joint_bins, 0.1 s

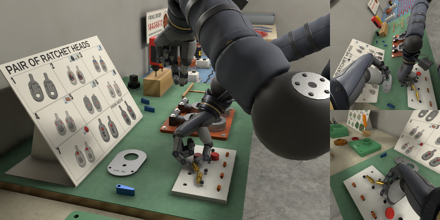R joints 59 12 -85 93 41 -44 67, 463 177 17, -23 45 -86, 87 50 3, 0, tips 17 35 106, 19 54 107, 7 43 68, -10 41 61, -22 40 55. L joints 69 52 -51 112 87 -78 -2, 500 161 223, 0 0 -100, -54 84 0, 0, tips 15 -43 124, 24 -51 125, 6 -57 124, -10 -41 61, -22 -40 55. Torso joints 736. Base. Camera 303 824 422, 31 -88 -37, -94 -33 0

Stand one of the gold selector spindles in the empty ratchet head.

129 128 129 129 129 127 128 0 128 128 128 128 128 128 128 128 128 128 128 128 128 128 128 128 128 128 128 128 128 128 0 128 128 128 128 128 128 128 128 128 128 128 128 128 128 128 128 128 128 128
